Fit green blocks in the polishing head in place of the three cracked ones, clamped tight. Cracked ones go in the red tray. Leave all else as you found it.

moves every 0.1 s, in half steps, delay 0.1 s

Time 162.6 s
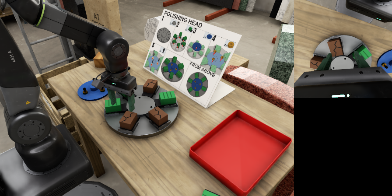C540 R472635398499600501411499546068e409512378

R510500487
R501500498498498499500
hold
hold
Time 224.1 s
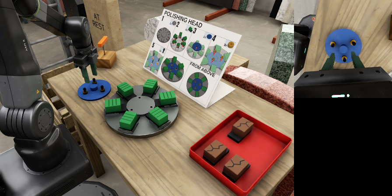C540 R429641457500600500537500593050e405515399

R500508500
R500524500
R500544500
R500560500
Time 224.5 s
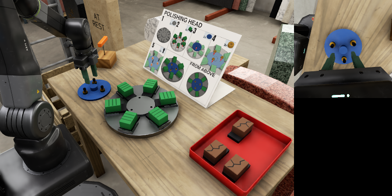C540 R429644457500600500537500593050e405515402

R500556500
R500536500
R500518497
hold
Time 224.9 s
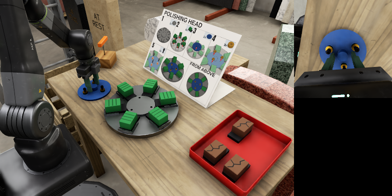C540 R429655457500600500537500593050e407519413

hold
R501498498500500500460
R501498498500500500460
R498498499500500500460
hold
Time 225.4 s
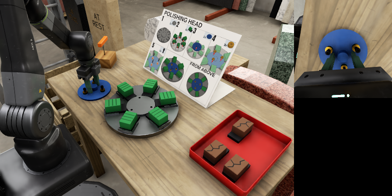C540 R429656457500600500537500593050e407519413

R501500498501500498460
R501500498500500500490
R501500498500500500490
R501500498500500500490
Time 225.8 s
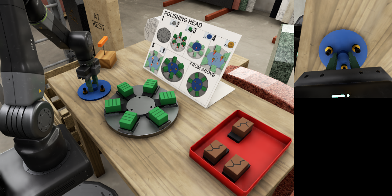C540 R429656457500600500537500593033e407519413

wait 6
R501496498
R501492498
R501482498
R501466498
R501440498
R502414497
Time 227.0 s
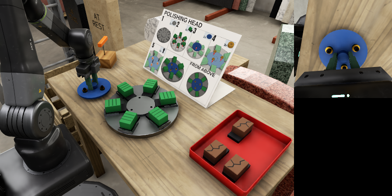C540 R429652457500600499537501593033e406518410

R508410493
R517420488
R533440478
R546454468
